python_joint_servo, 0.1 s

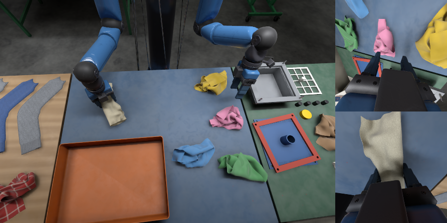R joints 5 -2 110 0 -107 -37, 415 -246 40, 0 0 -100, 53 -85 0, 62. L joints 29 -7 132 10 -106 -115, 396 348 143, 34 -1 -94, -94 1 -34, 59. Torso joints 706. Base. Camera 738 10 704, -39 5 -92, 0 100 6
right.servo_j([0.092, -0.043, 1.911, 0.003, -1.868, -0.645])
right.gripper.move(0.062)
left.servo_j([0.510, -0.129, 2.296, 0.181, -1.857, -2.014])
left.gripper.move(0.059)
torso.move(0.706)
base.move(0.000, 0.000, 0.000)

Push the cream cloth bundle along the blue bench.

right.servo_j([0.158, -0.032, 1.902, 0.003, -1.870, -0.616])
right.gripper.move(0.059)
